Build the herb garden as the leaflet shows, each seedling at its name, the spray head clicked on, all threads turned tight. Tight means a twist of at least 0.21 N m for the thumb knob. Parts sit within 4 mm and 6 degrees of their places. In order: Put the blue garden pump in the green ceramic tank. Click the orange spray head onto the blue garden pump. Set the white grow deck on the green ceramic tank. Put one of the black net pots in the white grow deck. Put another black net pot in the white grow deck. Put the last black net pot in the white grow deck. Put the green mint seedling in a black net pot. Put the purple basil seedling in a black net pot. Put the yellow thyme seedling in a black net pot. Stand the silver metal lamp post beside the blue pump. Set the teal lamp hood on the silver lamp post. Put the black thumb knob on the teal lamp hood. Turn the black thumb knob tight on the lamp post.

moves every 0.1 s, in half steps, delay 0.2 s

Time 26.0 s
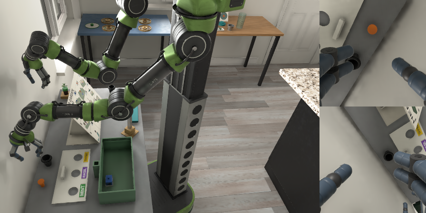C540 R366683498500600499593500464053t500464645i512534647m488534647e444680524 L372728424500600500415500447048t500533645i512468647m488468647e474664442

hold
R504498498
R506498498 L503498497
hold
R506498498
hold
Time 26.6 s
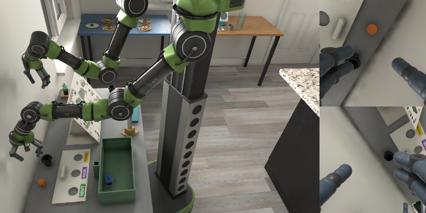C540 R366683498499600499593500464053t500464645i512534647m488534647e444680524 L372728423500600500415500447048t500533645i512468647m488468647e473664441

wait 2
R502500499
R502506499e495506498 L503504501e493502499
R504518498e495518498 L503516501e493514499
R504532500e495534498 L503532501e493530499
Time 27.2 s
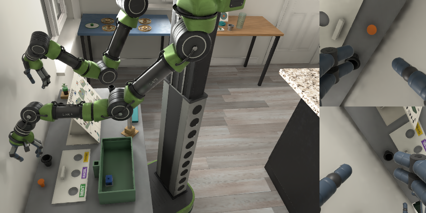C540 R366683498499600499593500464053t500464645i512534647m488534647e444680524 L372728423500600500415500447048t500533645i512468647m488468647e473664441

R504548500e497546499 L504548498e495542498
R503560501e500552500 L504560498e493546499
R502562499e503554501 L504562498e493546499
R502558499e500552500 L503558501500500500500e493546499
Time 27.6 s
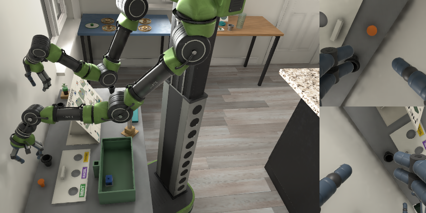C540 R366689498499600499593500464053t500464645i512534647m488534647e444687524 L372734423500600500415500447048t500533645i512468647m488468647e473671441

R504552500500500500500e497550499 L503552501e495548498
R504550500e497552497 L504550500e495548498
R504548500e495550498 L504548498e497548497
R502548499e495550498 L504548498e495548498
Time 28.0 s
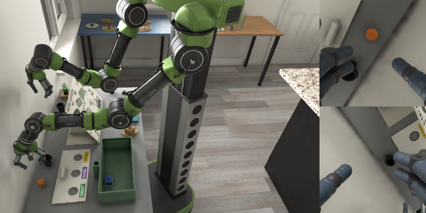C540 R366698498499600499593500464053t500464645i512534647m488534647e445694524 L372744423500600500415500447048t500533645i512468647m488468647e473677441

R502548499e495550498 L502548499e495548498
R502550499e497552497 L503552501e495548498
R504550500e497552497 L503550501e496550500
R504552500e497552497 L504552500e497550499
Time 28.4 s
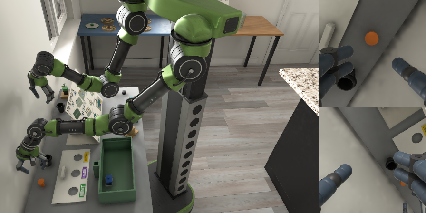C540 R366708498500600499593500464053t500464645i512534647m488534647e445705524 L372753423500600500415500447048t500533645i512468647m488468647e473688441

R504550500e497552497 L504550498e497550499
R502548499e495550498 L504550498e497550497
R502542499e491548495 L502542499e497550499
R502530499e491540495 L503530501e497542499
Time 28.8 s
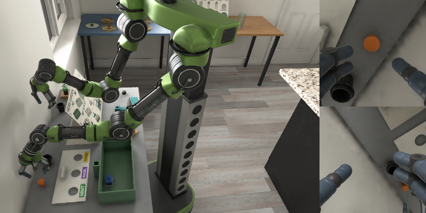C540 R366716498500600499593500464053t500464645i512534647m488534647e445711524 L372761423500600500415500447048t500533645i512468647m488468647e473695441

Re491524495 Le497526499
hold
R504500500
hold
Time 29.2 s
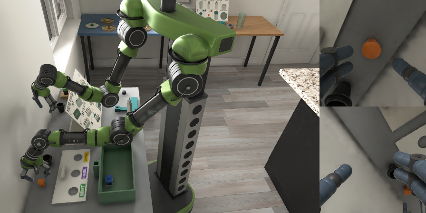C540 R366722498500600499593500464053t500464645i512534647m488534647e444719524 L372768423500600500415500447048t500533645i512468647m488468647e473703441

hold
L502500499
R502500499
L504514498t500496501i500505500m500505500
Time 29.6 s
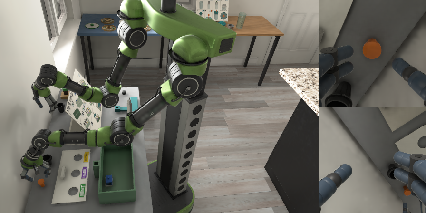C540 R366722498500600499593500464053t500464645i512534647m488534647e444719524 L372768423500600500415500447048t500533645i512468647m488468647e473703441

L504538498
L504554500502500499500t500495500i500505500m500505500
L504552500t500495500i500505500m500505500
L504536500t500494500i500505500m500505500
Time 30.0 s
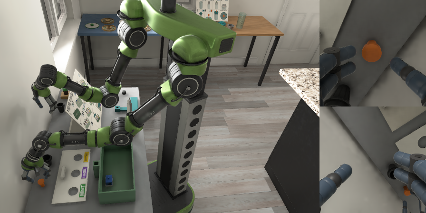C540 R366722498500600499593500464053t500464645i512534647m488534647e444719524 L372771423500600500415500447041t500530646i512472647m488472647e473703441

Lt500495500i500505500m500505500
Lt500495500i500505500m500505500
Lt500495500i500505500m500505500
Lt500495500i500505500m500505500
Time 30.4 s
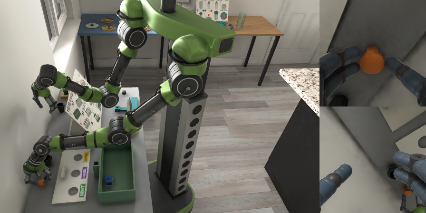C540 R366722498500600499593500464053t500464645i512534647m488534647e444719524 L372777423501600501415501447029t500524646i512477647m488477647e471702441

Lt500499500i500505500m500501500
Lt500496499i500502499m500503499
Lt500489496i500506497m500507497
Lt500483493i500511496m500512496
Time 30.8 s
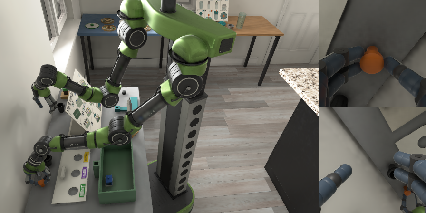C540 R366722498500600499593500464053t500464645i512534647m488534647e444719524 L372777423500600501415501447024t500522646i512481647m488480647e471702441

L502494499t500482492i500513495m500513495
L502484499t500484493m500514495
L502468499t500485494
L504436500500496500500
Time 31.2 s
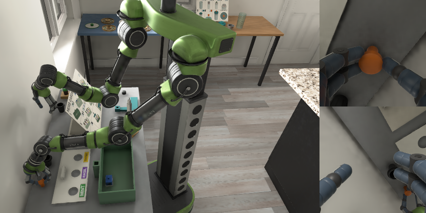C540 R366722498500600499593500464053t500464645i512534647m488534647e444719524 L372777423500600501415501447020t500519644i512481646m488481646e471702441

L506396499500486500500
L513366501500476500500
L523352503500470500500
L548364505500468500500
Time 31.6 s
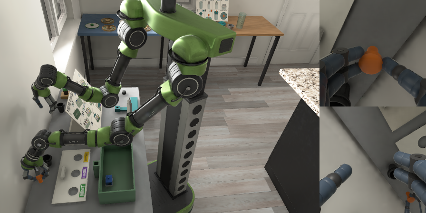C540 R366722498500600499593500464053t500464645i512534647m488534647e444719524 L372765423500600500417500444020t500519644i512481646m488481646e473703441

L584392507500468500500
L618430510499466498500
L643464513499466498500
L652486515501466497500
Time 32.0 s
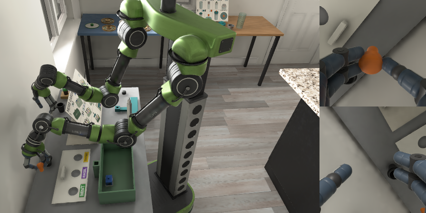C540 R366722498500600499593500464053t500464645i512534647m488534647e444719524 L381744424499600500429499429020t500519644i512481646m488481646e477707443

L659498514501468497500
L658500513501468497500
L658500513501466497500
L659500514501466497500
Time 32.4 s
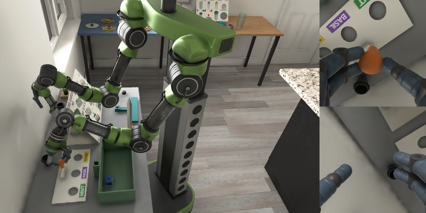C540 R366722498500600499593500464053t500464645i512534647m488534647e444719524 L406741426499600500444499417020t500519644i512481646m488481646e494718445

L659500514501466497500
L656508513498468496500
L652522513498466496500
L629554512499466498500
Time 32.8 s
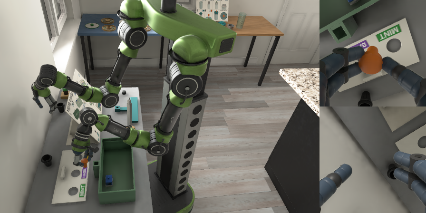C540 R366722498500600499593500464053t500464645i512534647m488534647e444719524 L432741428498600501461500408020t500519644i512481646m488481646e514725447

L593594508501466497500
L556610504501472497500
L527596502501482497500
L512564502
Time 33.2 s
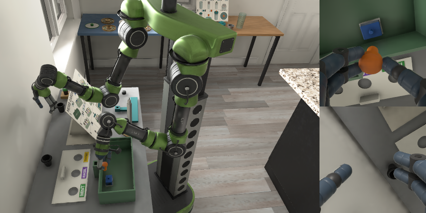C540 R367722498500600499593500464053t500464645i512534647m488534647e444719524 L453754430499600500482500402020t500519644i512481646m488481646e538727447

hold
hold
hold
hold
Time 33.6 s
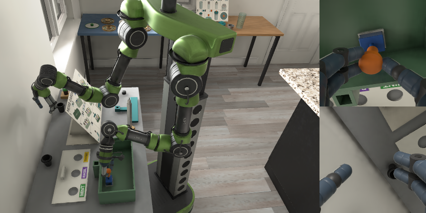C540 R366722497500600499593500464053t500464645i512534647m488534647e444719524 L454762430500600501485501401020t500519644i512481646m488481646e541727447

hold
hold
L501500502
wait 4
L502504499503498501500t500486495i500514495
L503508497505498502500
L503512497507498501500
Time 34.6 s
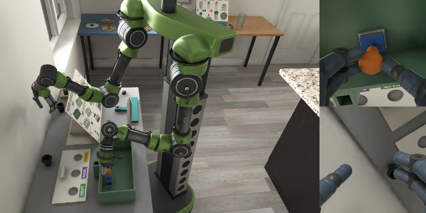C540 R366722498500600499593500464053t500464645i512534647m488534647e444719524 L454762430500600501485501401020t500519644i512481646m488481646e541727447

L503512497507500501500
L504512498504500500500
L502512499
L502512499
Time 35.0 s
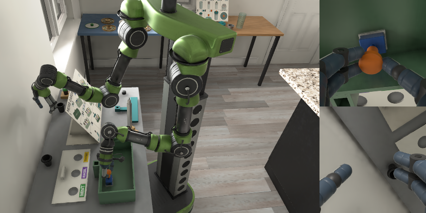C540 R366722497500600499593500464053t500464645i512534647m488534647e444719524 L455764430499600504486504401021t500519645i512481646m488481646e541727448

L502512499
L503512501
L503514501
L503516501
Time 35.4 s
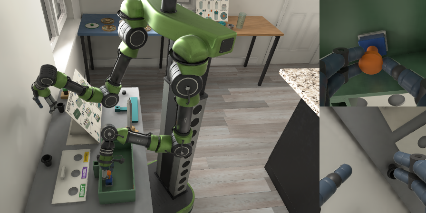C540 R366722498500600499593500464053t500464645i512534647m488534647e444719524 L455766429499600505486505401020t500519645i512481646m488481646e542727448

L502516499
L503518501
L503518501
hold
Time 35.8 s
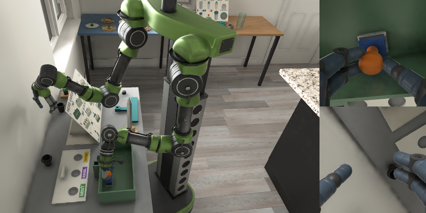C540 R366722498500600499593500464053t500464645i512534647m488534647e444719524 L454767430499600505486505401020t500519645i512482646m488481646e542727448

hold
L502500499
hold
hold
hold
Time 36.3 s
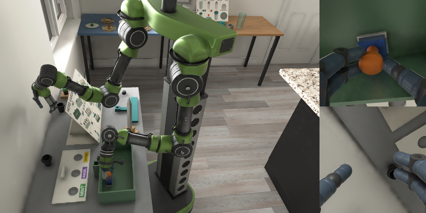C540 R367722498500600499593500464053t500464645i512534647m488534647e444719524 L454768430499600505486505401020t500519645i512482646m488481646e542727448

L503498501
hold
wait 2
R504500498t500501500i500499500m500499500 L502500499t500486495
R513508479501496497500t500505500i500495500m500495500 L502504499t500493498i500506498m500506498
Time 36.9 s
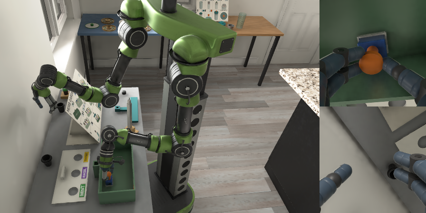C540 R366722497500600499593500464053t500464645i512534647m488534647e444719524 L454768430499600505486505401020t500519645i512482646m488481646e542727448

R525518452502490495500 L503508501t500501500i500499500m500499500
R539532418501484491500t500505500i500495500m500495500 L503506501t500502500i500498500m500498500
R552542393502480488500 L503496501t500503500i500498500m500498500
R559548379501478487500t500511497i500491498m500491498 L504470498t500503500i500497500m500497500
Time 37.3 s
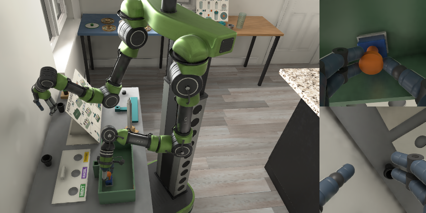C540 R369724493501600500594499467045t500469645i512531647m488531647e444719523 L454768430499600505486505401023t500521645i512480646m488480646e542727448

R562548375501476487500t500503499i500497499m500497499 L507440495500496500500t500506500i500494500m500494500
R562548375498476486500t500509498i500492498m500492498 L529416477500486500500
R562550375498476486500t500496502i500502501m500502501 L556408454499474498500i500496500
R561550374496476486500i500503501m500503501 L585422431499464498500
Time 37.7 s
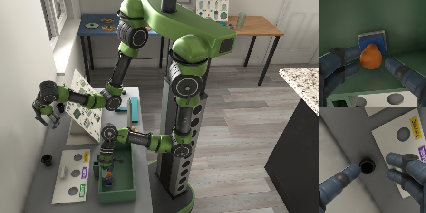C540 R378732473509600502598492480032t500475644i512525646m488525646e447719517 L455763429499600505487505401033t500526645i512476646m488475646e542727448

R560554376496476486500 L604444414498462496500
R555568389496476486500 L614460405498460496500
R546588409496476485500 L617466404497460497500
R531614436496476485500 L617466404497460497500t500501500
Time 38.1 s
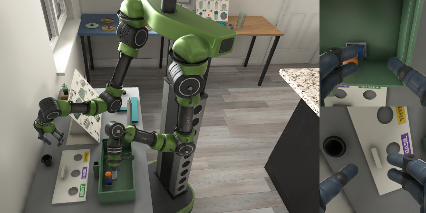C540 R388741451517599503598483494037t500472646i512526646m488526646e449717510 L469750417499600505507505400037t500528645i512473646m488473646e545727449

R516628462494476485500 L617466404497462497500
R508616483495482489500 L617466404497462497500
R503592497495488493500 L619466403496462495500
R501552502497494497500 L619466403496460495500
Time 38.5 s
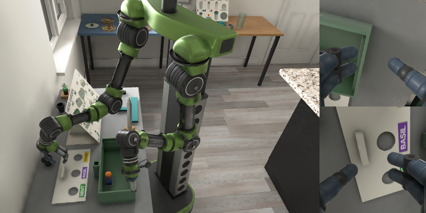C540 R393760440525597505596474508038t500472646i512527646m488527646e449715506 L488744400499600504529504404038t500528645i512473646m488473646e550726455

L619466401496460495500
R499506503 L619466401497460497500
L616466404495462498500
R501500502 L598472419497468497500
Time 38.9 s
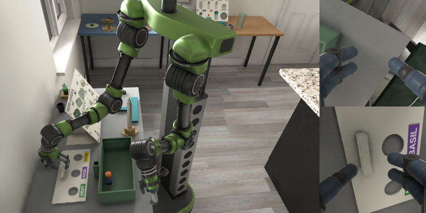C540 R393769440527596504595472512038t500472646i512527646m488527646e449716507 L508739383499600503550503414038t500529645i512473646m488473646e544726458

L574478440497476497500
L544488466
L522492484
hold
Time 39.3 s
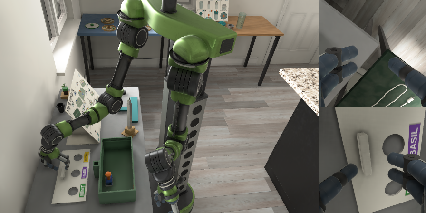C540 R393770440527596504595472512038t500472646i512527646m488527646e449716507 L523734370499600501565502424038t500529645i512473646m488473646e537727451

L503498501499498498500
hold
hold
hold
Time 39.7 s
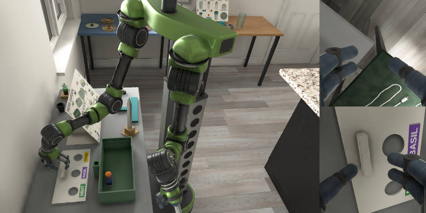C540 R393770440527596504595473512038t500472646i512527646m488527646e450716507 L525734369500600501566501425038t500529645i512473646m488473646e536727449

hold
hold
R498498505 L500498504
hold
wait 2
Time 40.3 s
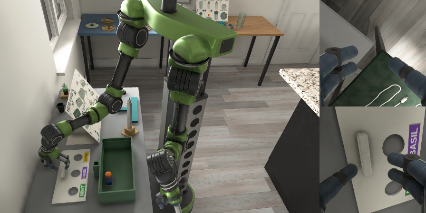C540 R393770440527596504595473512038t500472646i512527646m488527646e450716507 L525734369500600501566500425038t500529645i512473646m488473646e536727449

hold
R503530501t500506500i500496500m500495500 L501500502
R503560501
R503572503t500506500i500495500m500495500
R501558502t500506500i500496500m500495500
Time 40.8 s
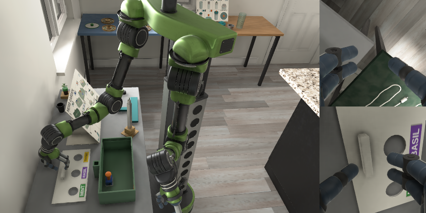C540 R393774440527596504595472512031t500476646i512524646m488524647e450716507 L524734369500600501566500425038t500529645i512473646m488473646e536727449

R501532502498500501500t500506500i500496500m500495500
Rt500506500i500496500m500495500
Rt500506500i500496500m500495500
Rt500506500i500496500m500495500
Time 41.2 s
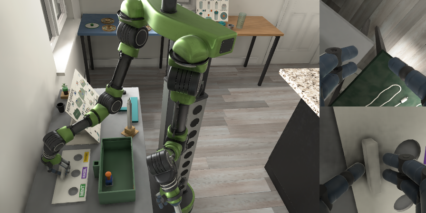C540 R393781440527596504595472512020t500482646i512520646m488519647e449716507 L524734369500600501566500425038t500529645i512473646m488473646e536727449

Rt500500499i500496500m500495500
Ri500496500m500499500
Ri500495500m500500499
Ri500501500m500498499
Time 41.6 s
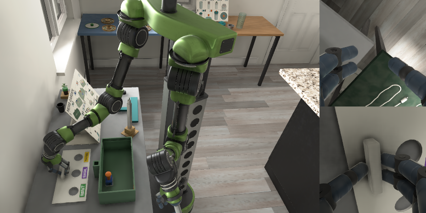C540 R393781440527596504595472512013t500485646i512516647m488515647e450716507 L524734369500600501566500425038t500529645i512473646m488473646e536727449

R501492502t500511496i500493497m500490497
R501482502t500522490i500484493m500482493
R501466502t500528484i500478489m500477489
R501452502m500477489
R501440502t500525486
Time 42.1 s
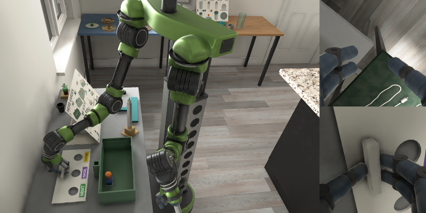C540 R393781440527596504595473512009t500487644i512514646m488513646e450716507 L524734369500600501566500425038t500529645i512473646m488473646e536727449

R501436502i500478489m500476488
R501452502
R501472502
hold
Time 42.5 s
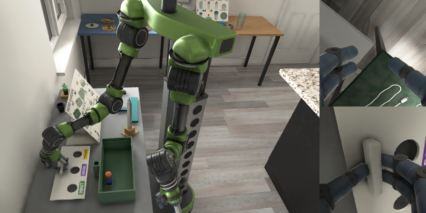C540 R393772440527596503595473512008t500488643i512514646m488513646e450716508 L524734369500600501566500425038t500529645i512473646m488473646e536727449

hold
hold
R501498502499500498500
R501492502e497492499 L501492502e500494500
R501480502e497480499 L501480502e500482500
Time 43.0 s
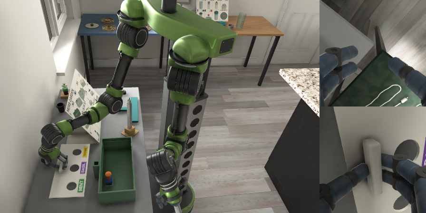C540 R393769440527596504595473512008t500488643i512514646m488513646e450716507 L524734369500600501566500425038t500529645i512473646m488473646e536727449

R501464502e497464499 L501464502e500466500
R501448502e497452499 L502450504e499454498
R501436502e497446497 L502438504e498448494
R501432502e497444497 L502432504e497446493
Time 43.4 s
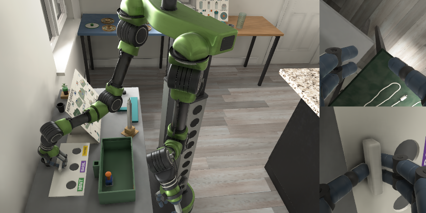C540 R393765440527596503595472512008t500488643i512514646m488513646e450714507 L524730369500600501566500425038t500529645i512473646m488473646e536725449

R501436502e497444497 L501436502e498446494
R501442502e497444499 L501442502e499446498
R501444502t500524487e499444498 L501446502e500446500
R501440502e499444498 L501442502e499446498
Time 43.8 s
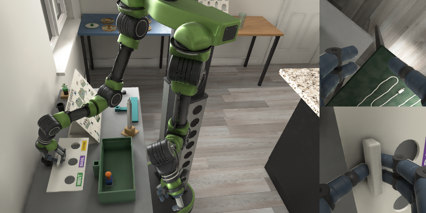C540 R393755440527596503595472512008t500488643i512514646m488513646e450705507 L524720369500600501566500425038t500529645i512473646m488473646e536716448

R502440504e499444498 L502442504e499446498
R502442504e497444499 L502444504e500446500
R502444504e497444499 L502444504e500446500
R501444502e497444497 L501446502e500446500
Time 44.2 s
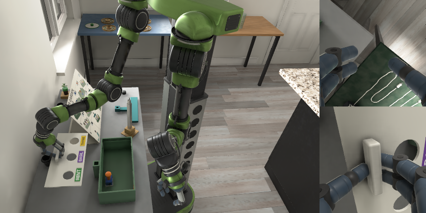C540 R393744440527596503595472512008t500488643i512514646m488513646e450693507 L524709369500600501566500425038t500529645i512473646m488473646e535704448

R501444502m500475487e497444497 L501444502e499446498
R501444502e497444497 L501446502e500446500
R501448502e499444498 L501450502e502446504
R501456502e499444498 L502458504e504446509
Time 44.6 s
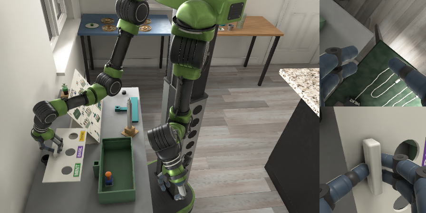C540 R393735440527596503595472512008t500488643i512514646m488513646e450684507 L524700369500600501566500425038t500529645i512473646m488473646e535695448

R502470504e499460498 L502472504e503460507
hold
R502494504
hold
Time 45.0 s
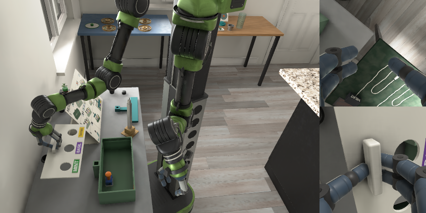C540 R393730440527596503595472512008t500488643i512514646m488513646e450677508 L524695369500600501566500425038t500529645i512473646m488473646e536687449

Rt500523488
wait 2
R505478502
R517462504
R554464505501500497500
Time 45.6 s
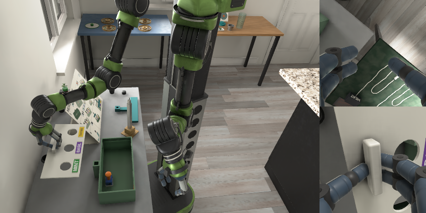C540 R393730440527596503595472512008t500488643i512514646m488513646e450677508 L524694369500600501566500425038t500529645i512473646m488473646e536688449

R595484509
R628510510502498495500
R640528512
R644538512500498496500
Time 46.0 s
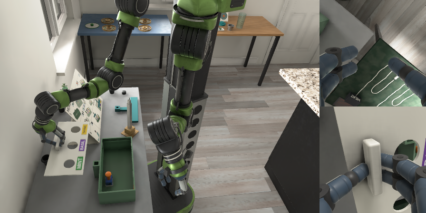C540 R403725441528596504595472512008t500488643i512514646m488513646e456680511 L524694369500600501566500425038t500529645i512473646m488473646e536688449

R644544512500500496500
R642544511499500494500
R639546510
R627562511499500494500 L501498502
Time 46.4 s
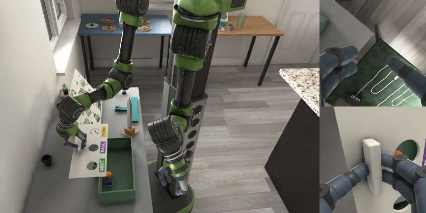C540 R425731442529596504595470513008t500488643i512514646m488513646e465684518 L525694369500600501566500425038t500529645i512473646m488473646e536688449

R609578510
R570578507500500496500
R535564505
R510536502m500474486
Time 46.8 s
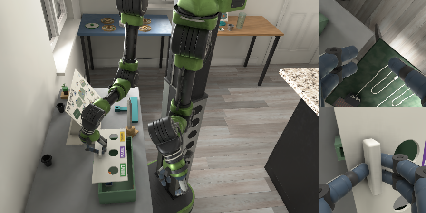C540 R447741443531595504594468513008t500488643i512514646m488513646e472686525 L524694369500600501566500425038t500529645i512473646m488473646e536688449

R502516504
hold
hold
hold
